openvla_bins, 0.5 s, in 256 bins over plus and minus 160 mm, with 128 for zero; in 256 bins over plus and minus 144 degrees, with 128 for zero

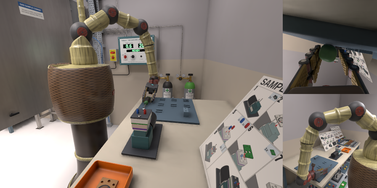R 45 33 952, -23 55 -81, 97 22 -13, 44. Camera 336, -3 -96 -28

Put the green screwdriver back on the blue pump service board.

129 99 125 129 128 127 155
